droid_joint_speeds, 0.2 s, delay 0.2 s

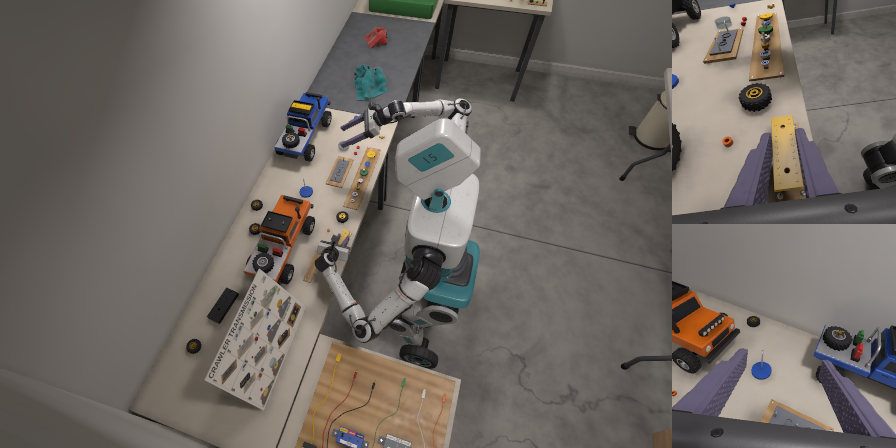R joints 96 89 -74 125 -99 53 24, 518 -325 1123, 81 26 -53, 31 -95 0, 90. L joints 32 36 -44 102 -91 64 -53, 429 7 840, 0 -82 -57, -100 -1 0, 29. Torso joints 334. Base. Camera 45 903 2441, 23 -50 -84, -95 -32 -7

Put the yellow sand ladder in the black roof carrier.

[-0.01, 0.01, -0.01, 0.00, -0.01, -0.02, 0.00, 0.30, 0.19, 0.05, 0.25, 0.55, -0.85, 0.00, 1.60, 0.85, 0.006, 0.000, 0.000, 0.00]
